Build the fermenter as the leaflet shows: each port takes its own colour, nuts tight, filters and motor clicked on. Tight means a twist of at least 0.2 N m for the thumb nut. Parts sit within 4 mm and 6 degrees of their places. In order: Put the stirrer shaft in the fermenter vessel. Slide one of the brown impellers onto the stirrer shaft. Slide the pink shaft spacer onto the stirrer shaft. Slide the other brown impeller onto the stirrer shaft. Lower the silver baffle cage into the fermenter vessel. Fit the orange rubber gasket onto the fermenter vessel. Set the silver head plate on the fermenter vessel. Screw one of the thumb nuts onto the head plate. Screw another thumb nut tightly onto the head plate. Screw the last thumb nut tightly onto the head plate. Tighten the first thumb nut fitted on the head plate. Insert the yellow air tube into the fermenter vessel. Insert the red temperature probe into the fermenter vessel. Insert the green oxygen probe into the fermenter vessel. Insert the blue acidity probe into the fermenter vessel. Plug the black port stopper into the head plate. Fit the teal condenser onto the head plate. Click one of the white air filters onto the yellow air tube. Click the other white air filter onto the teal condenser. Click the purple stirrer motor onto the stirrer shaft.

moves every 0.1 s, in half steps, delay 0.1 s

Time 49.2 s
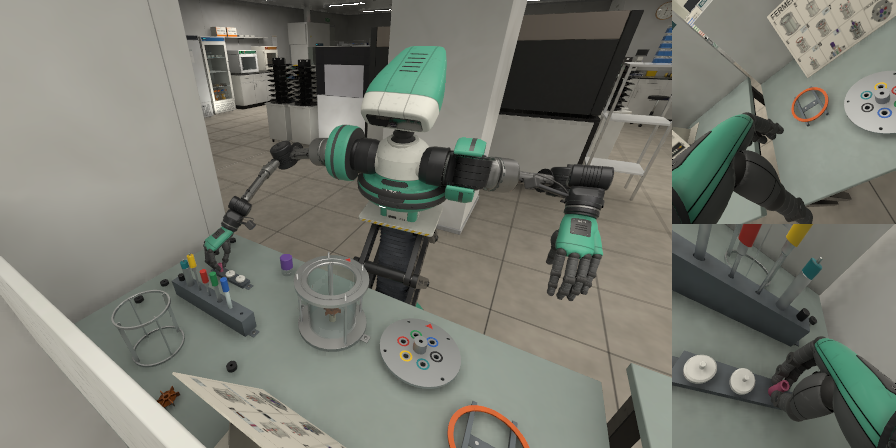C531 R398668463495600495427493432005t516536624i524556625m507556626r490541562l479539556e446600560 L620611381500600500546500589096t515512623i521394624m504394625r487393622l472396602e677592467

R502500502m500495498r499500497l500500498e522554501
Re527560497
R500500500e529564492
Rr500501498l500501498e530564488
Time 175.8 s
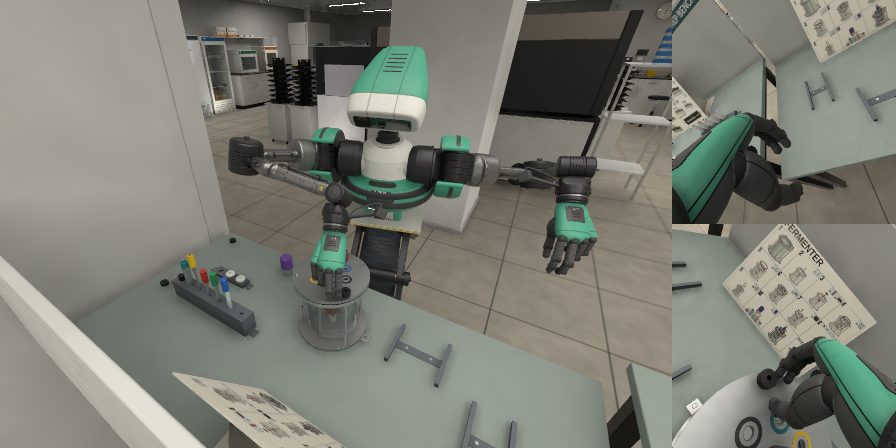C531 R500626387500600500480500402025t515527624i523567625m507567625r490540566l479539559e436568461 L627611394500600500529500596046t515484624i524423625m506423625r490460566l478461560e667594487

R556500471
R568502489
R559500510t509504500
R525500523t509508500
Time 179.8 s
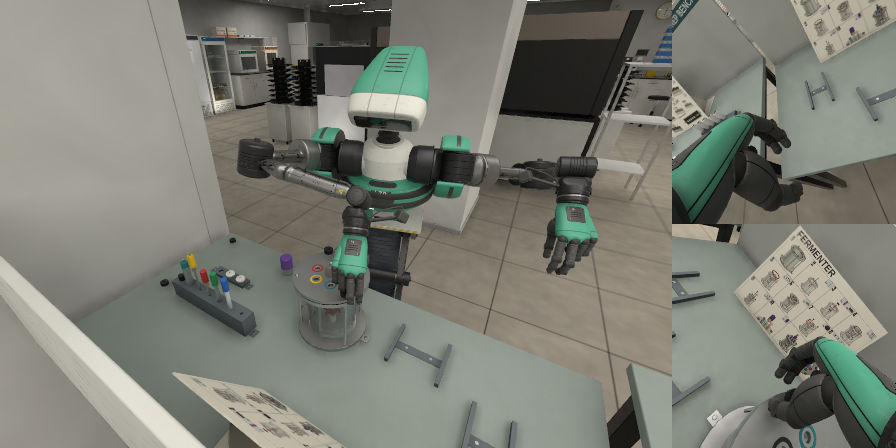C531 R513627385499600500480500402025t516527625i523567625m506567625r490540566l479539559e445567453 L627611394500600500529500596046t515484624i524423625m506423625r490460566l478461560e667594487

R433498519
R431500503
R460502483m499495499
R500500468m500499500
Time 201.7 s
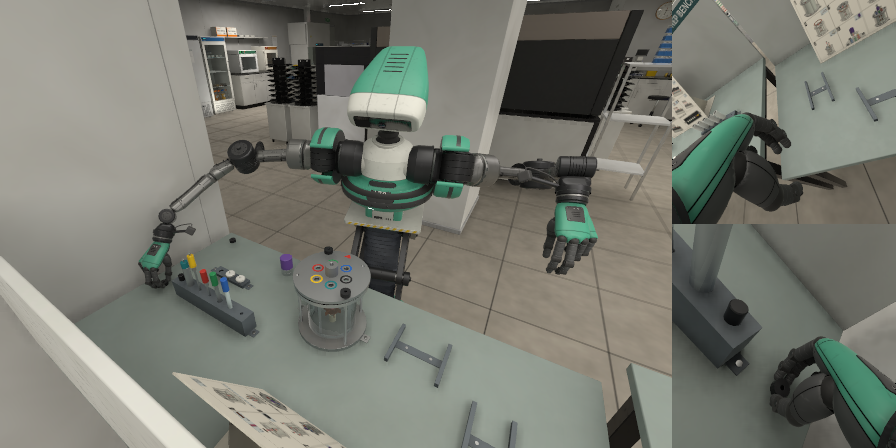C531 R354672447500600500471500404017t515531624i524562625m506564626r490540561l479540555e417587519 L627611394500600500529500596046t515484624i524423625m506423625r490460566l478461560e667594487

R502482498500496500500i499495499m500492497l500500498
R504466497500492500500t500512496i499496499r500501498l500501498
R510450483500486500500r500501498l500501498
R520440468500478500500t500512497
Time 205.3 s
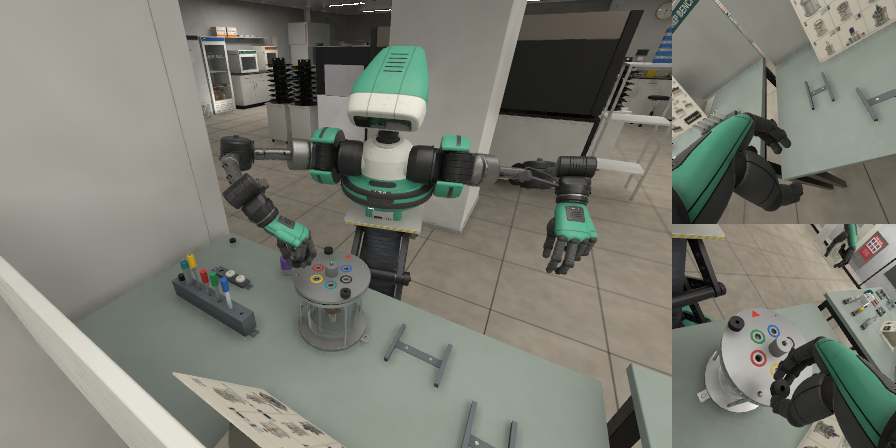C531 R476617403500600500600500497017t514531624i524562625m506564626r490543556l478542551e424571479 L627611394500600500529500596046t515484624i524423625m506423625r490460566l478461560e667594487

R494526511
R494530511
R497526508
R499522504
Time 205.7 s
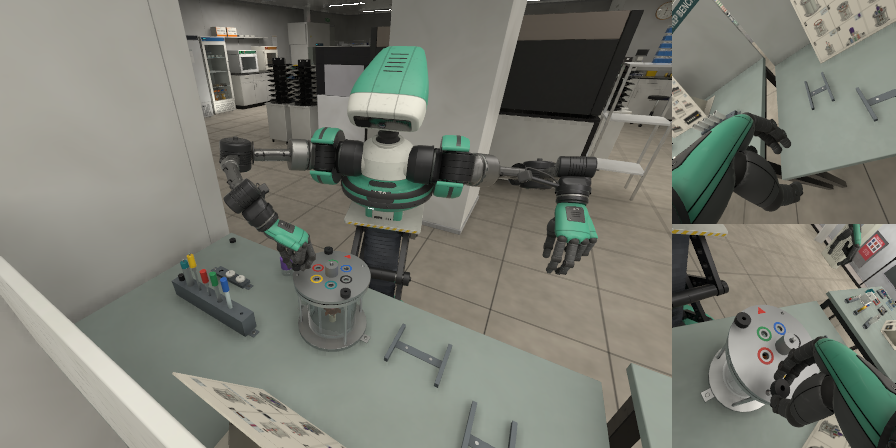C531 R475622405500600500600500497017t514531624i524562625m506564626r490543556l478542551e423573480 L627611394500600500529500596046t515484624i524423625m506423625r490460566l478461560e667594487

R500516500
hold
R500502500t500514496
Rt500517495i499496499m499491497
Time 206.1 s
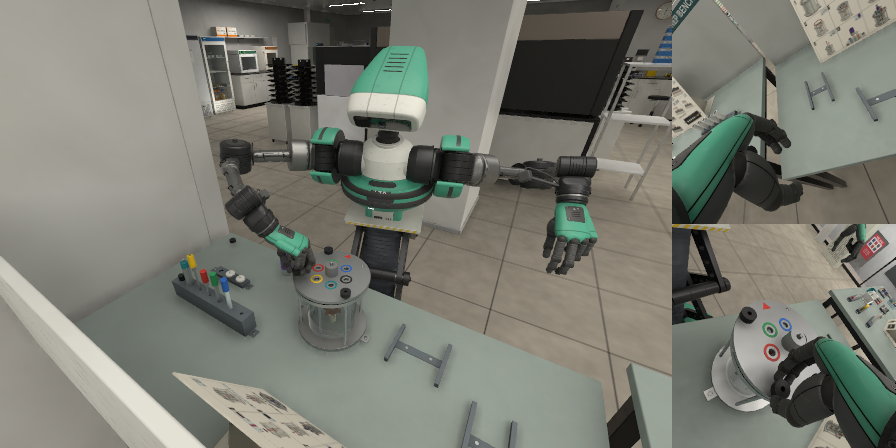C531 R475625406500600500600500497017t515530624i523561624m506563625r490543556l478542551e422574481 L627611394500600500529500596046t515484624i524423625m506423625r490460566l478461560e667594487

Rt500514496i500497499m500492497
R500502500500508500500t500517495i499496499m500491497
R500502498500548500500t501518494i499495498m500490496e487490537
R498502498500590500500t501519494
R498500498498606500500
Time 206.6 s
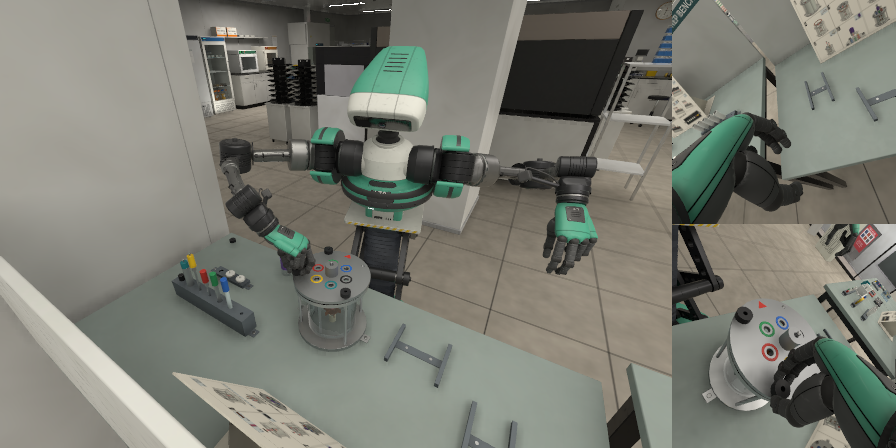C531 R475625406500600500599500483017t514530624i523561624m507563625r490543556l478542551e421574484 L627611394500600500529500596046t515484624i524423625m506423625r490460566l478461560e667594487

R498500498498602498500
R498500498498596498500
R496500497498590500500e499482526
R496500497498588500500
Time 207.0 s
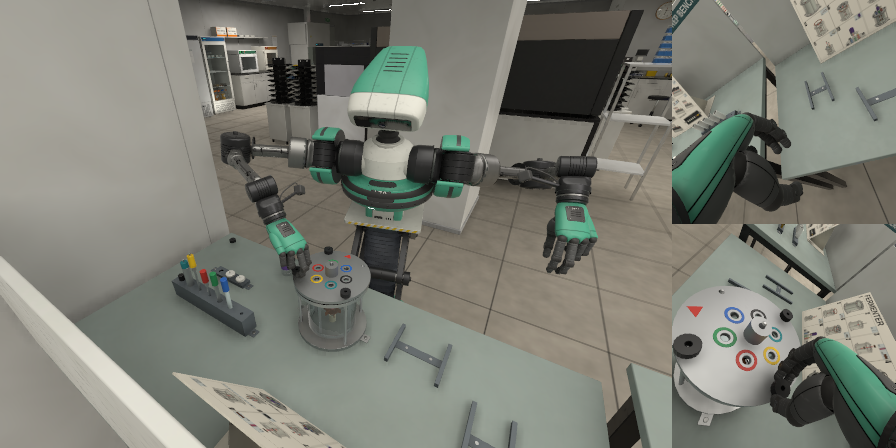C531 R476625406500600500561501421016t515531624i523562624m507564625r490543556l478542551e418572496 L627611394500600500529500596046t515484624i524423625m506423625r490460566l478461560e667594487

R496500497500592500500e502494486
R496500497500598498500e505506462
R496500497498582500500t499518494i499493498m499488495
R496500497498544500500
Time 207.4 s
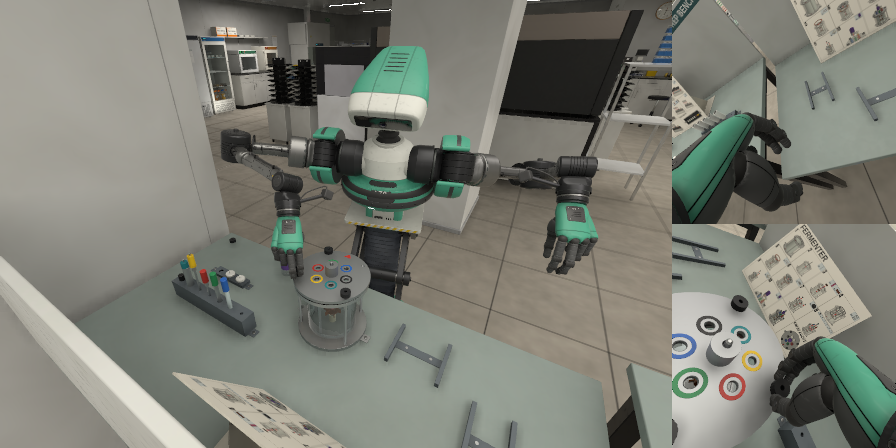C531 R476626405500600501499501400016t516531624i523562624m507564625r490543556l478542551e419571494 L627611394500600500529500596046t515484624i524423625m506423625r490460566l478461560e667594487

hold
hold
R471498508t499515496i499496499m499491497
R452498514t499506499i500498500m500497499
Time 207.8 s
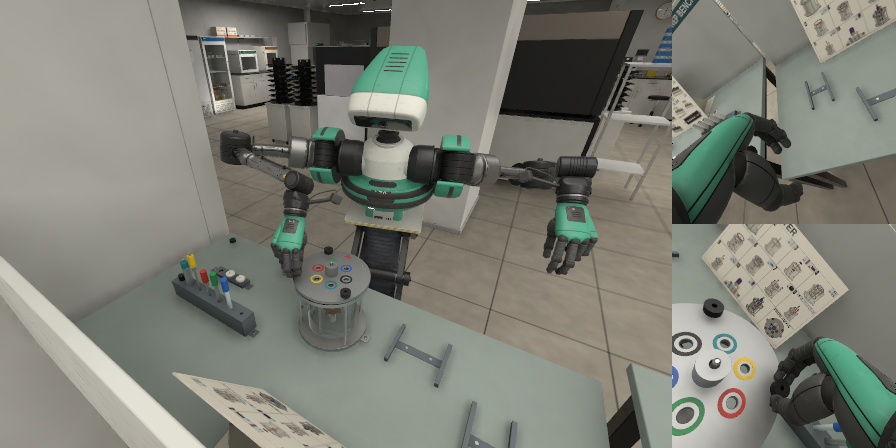C531 R476626405500600499479499402016t515531624i524561624m507563625r490543556l478542551e420570490 L627611394500600500529500596046t515484624i524423625m506423625r490460566l478461560e667594487

R460498497t497499500i499498499m500501500
R493500477t499496501i499497499m501507502
R540500471t500491501i500504500m500507501r500499502l500499501
R569500479i500504501r500500504l501497503
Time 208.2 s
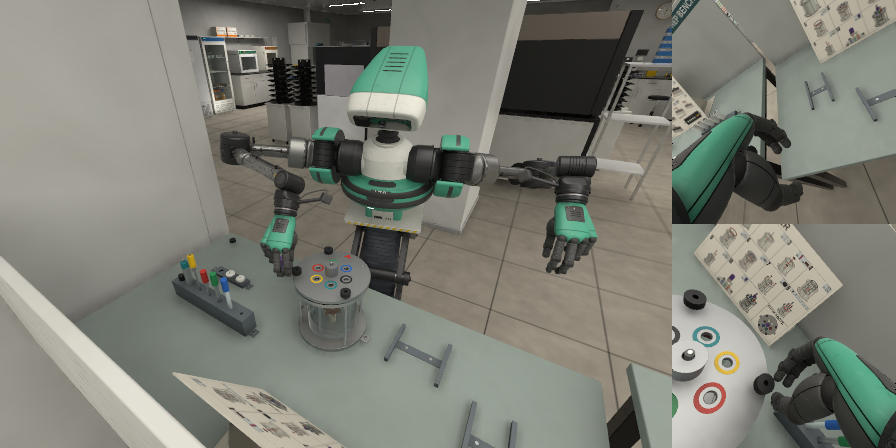C531 R470625404500600500479500402015t515532624i523561624m507563625r490543556l478542551e419571493 L627610394500600500529500596046t515484624i524423625m506423625r490460566l478461560e667594487

R569500499l501498505e520484454
R548498518t513505500r500500503e508486485
R500500532t506504499l500500503
R457500535t501501500i500501500r500500502l500500503
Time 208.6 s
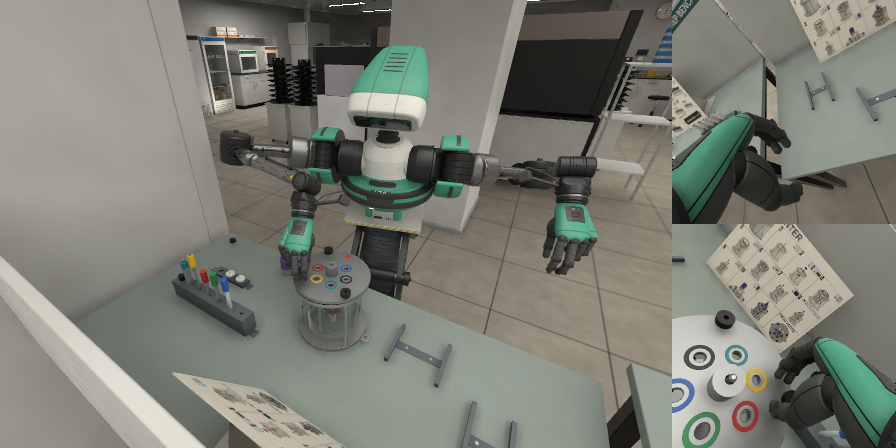C531 R482625404500600500480500402026t514526624i524565625m506567625r490543560l479540555e422568485 L627611394500600500529500596046t515484624i524423625m506423625r490460566l478461560e667594487

R433500519r500500502l500500502
R431502503r500500502
R462502483t499500500m499495499l501500501
R502498468m500499500r500499501
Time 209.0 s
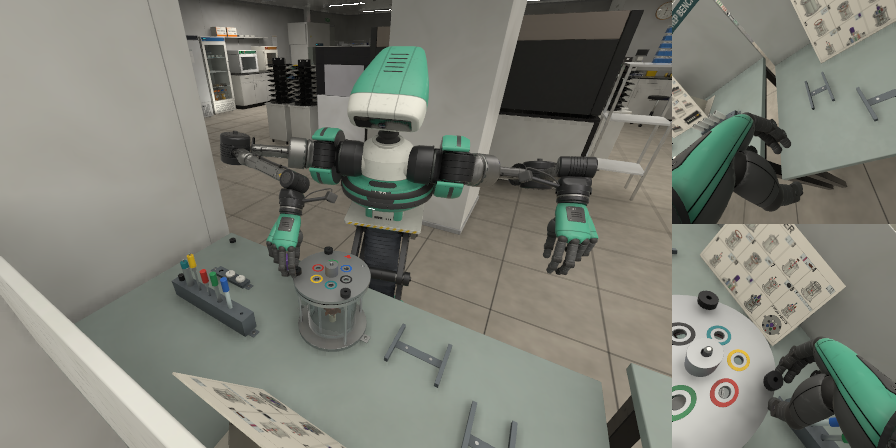C531 R471626407500600500480500402027t516526624i524569626m506568625r490543563l478539558e418572495 L627611394500600500529500596046t515484624i524423625m506423625r490460566l478461560e667594487

R543498467r500499501l501500501e519476444
R565500478l500500501
R564500502r500499501
R544500520t510509500
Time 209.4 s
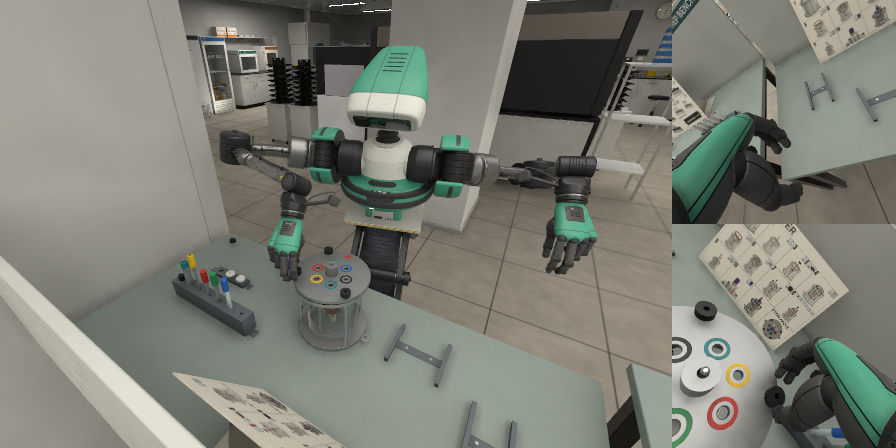C531 R476625402500600500480500402033t507519625i524567625m506566625r490542564l479539559e421569487 L627611394500600500529500596046t515484624i524423625m506423625r490460566l478461560e667594487

R498500532t503504500r500499501
R457500533r500499501
R435500520t499500500
R433502503r500500501
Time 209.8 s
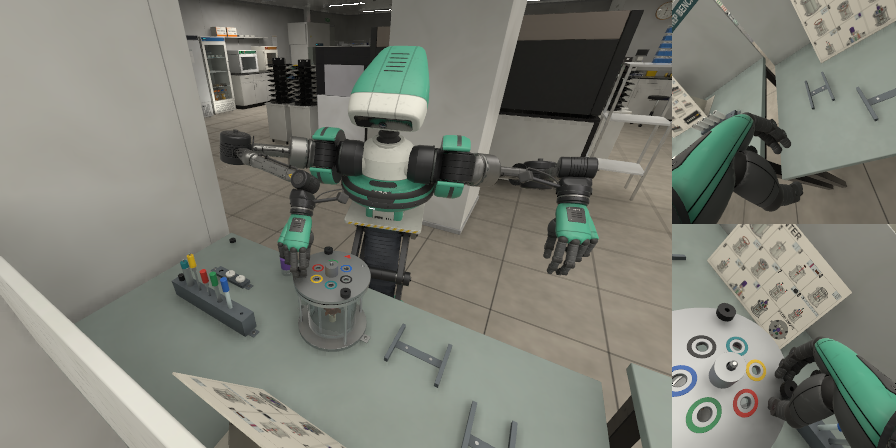C531 R478625407500600499480499402027t516527625i524567625m507572627r490540565l478539559e420570490 L627611394500600500529500596046t515484624i524423625m506423625r490460566l478461560e667594487

R460502483m499495499
R500500468m500499500
R543500467e517480444
R567500479e522476440
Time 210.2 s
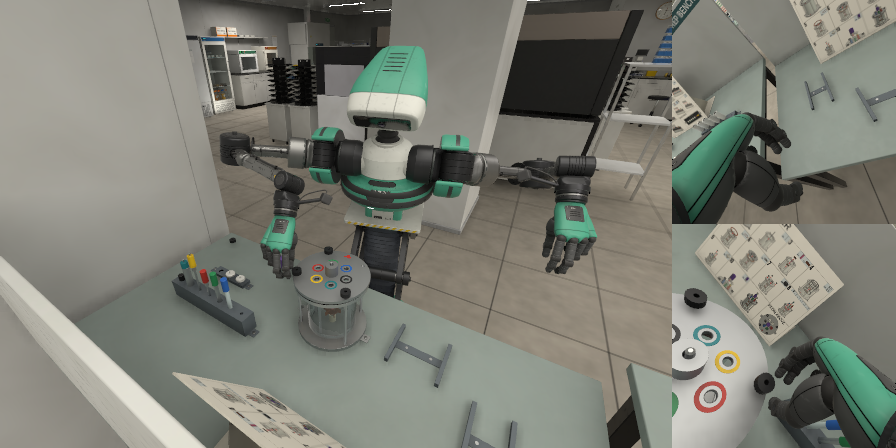C531 R470626404500600500480500402024t515527625i524567625m506566625r490540566l478539559e419572493 L627611394500600500529500596046t515484624i524423625m506423625r490460566l478461560e667594487

R564498500e518482456
R542500518t510508499e508492483
R498498532t503504499
R457500535t500501500
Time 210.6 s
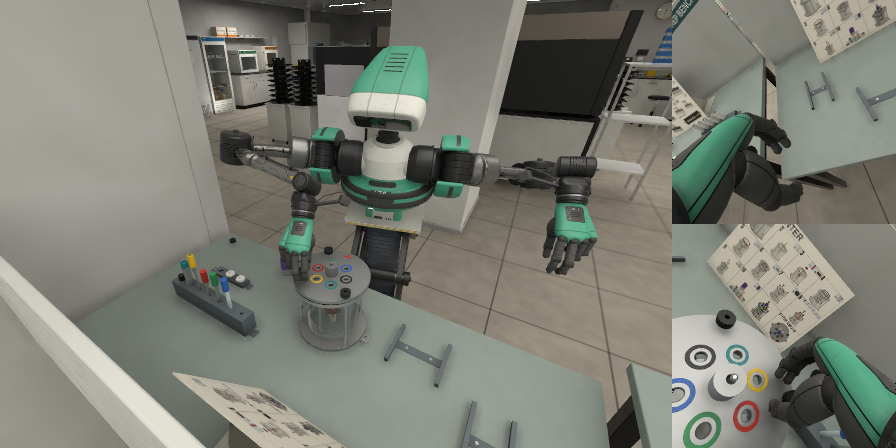C531 R482626403500600500480500402025t515526624i524567625m507566625r490540566l478539559e422568484 L627611394500600500529500596046t515484624i524423625m506423625r490460566l478461560e667594487

R435500522
R433502503
R462502483m499495498
R500500468m500499500
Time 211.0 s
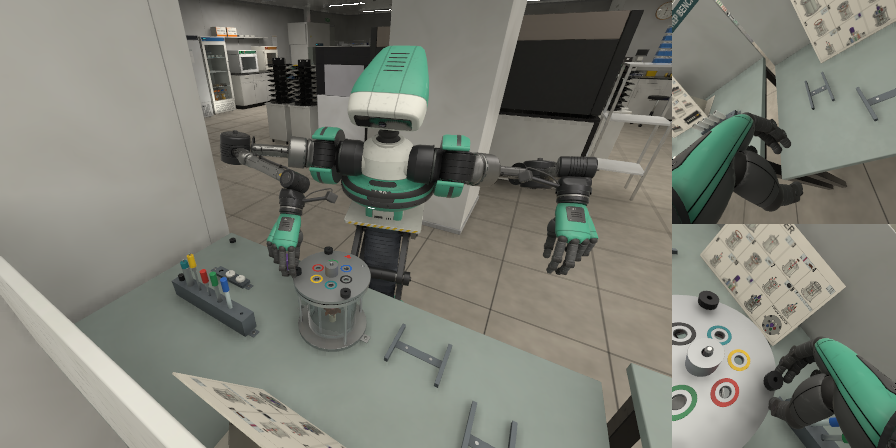C531 R471626407500600500480500402026t515527624i524570626m507567626r490540566l478539559e418572495 L627611394500600500529500596046t515484624i524423625m506423625r490460566l478461560e667594487

R543500467
R567500479m500501500e523478436
R564498500e520482456
R542498518t510508500e510488483
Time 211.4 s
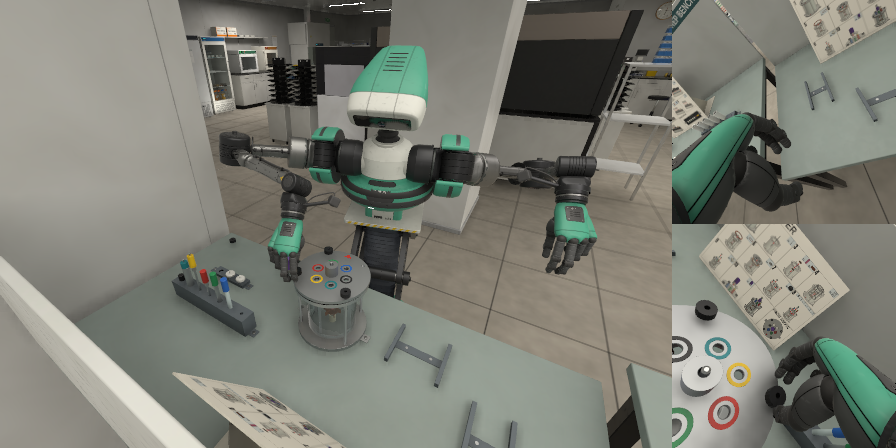C531 R476626402500600500480500402032t507520625i524567625m507567625r490540566l478539559e421570487 L627611394500600500529500596046t515484624i524423625m506423625r490460566l478461560e667594487

R498502532
R457500535t501501500
R435498522
R433500503t499499500m499494499
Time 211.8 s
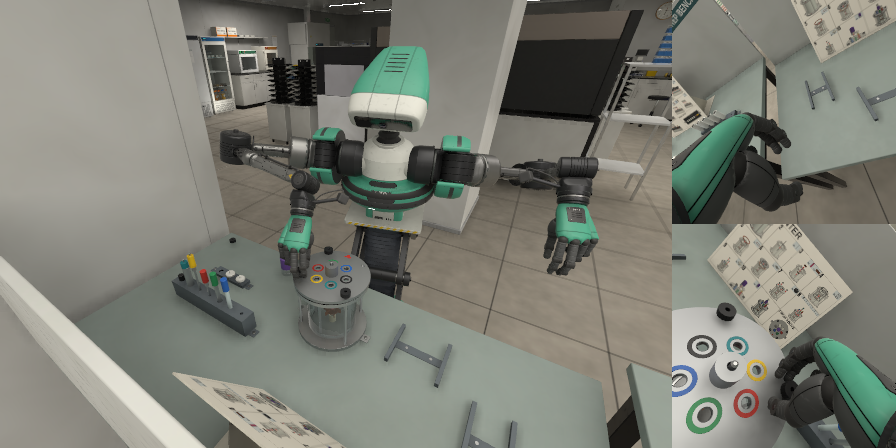C531 R478626407500600499480499402027t516527625i524567625m507572626r490540566l478539559e420570490 L627611393500600500529500596046t515484624i524423625m506423625r490460566l478461560e667594487

R460502483
R500500468m500499500
R543500467
R567500479e524476437
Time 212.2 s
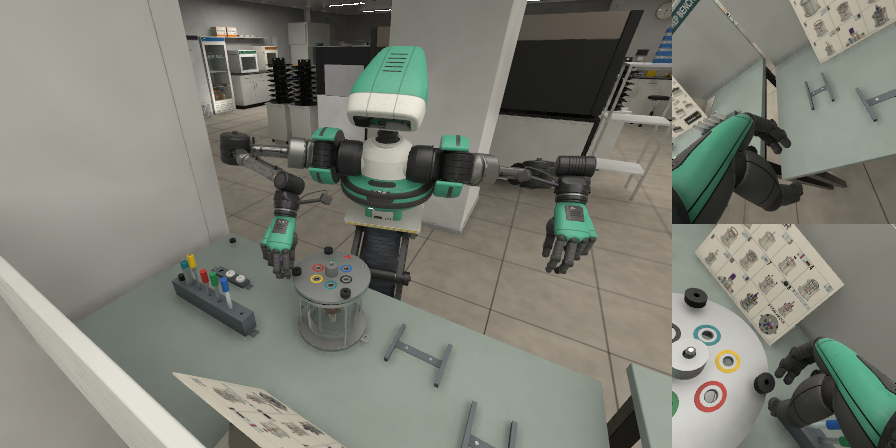C531 R470626404500600500480500402025t515527625i524567625m506566625r490540566l478539559e419572493 L627611394500600500529500596046t515484624i524423625m506423625r490460566l478461560e667594487

R564500500
R542498518t508508499
R498500532
R457500535t500501500
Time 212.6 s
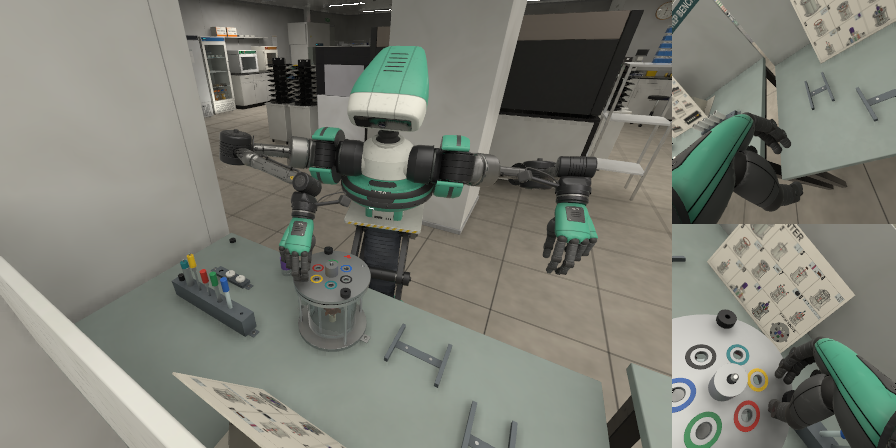C531 R482626404500600500480500402026t515526625i524567625m506567625r490540566l478539559e422568484 L627611394500600500529500596046t515484624i524423625m506423625r490460566l478461560e667594487

R435500520
R431502503
R460502483m499495499
R500500468m500499500
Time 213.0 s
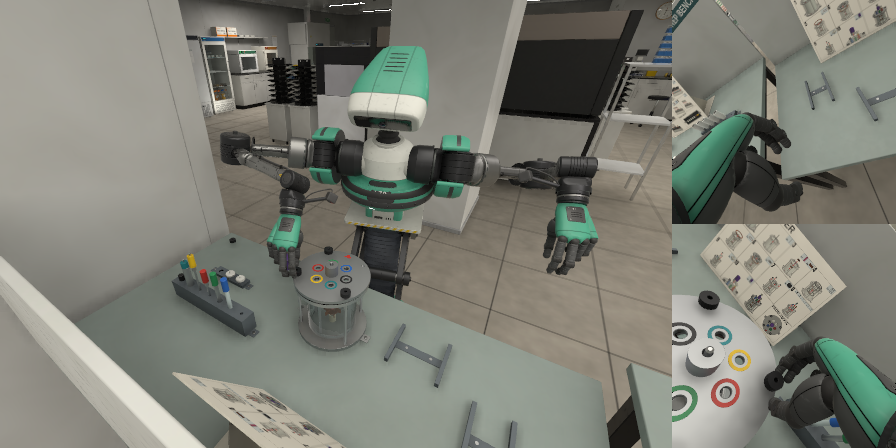C531 R471626407500600500480500402027t515527625i524569626m506568626r490540566l478539559e418572495 L627611394500600500529500596046t515484624i524423625m506423625r490460566l478461560e667594487

R543500467e519476446
R567500479
R564498500t505502500
R544498518t510509499
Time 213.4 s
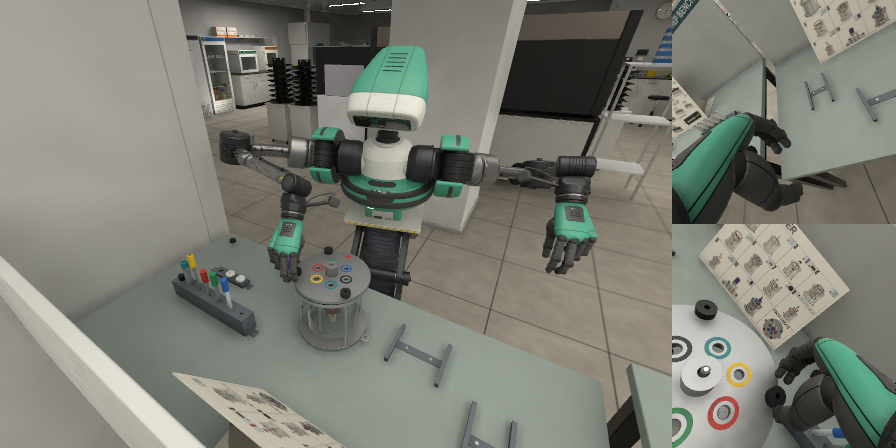C531 R476626402500600500480500402032t507519625i524567625m506566625r490540566l478539559e421569487 L627611394500600500529500596046t515484624i524423625m506423625r490460566l478461560e667594487

R498500532t503504499
R457500535t500501500
R435500522
R430502507
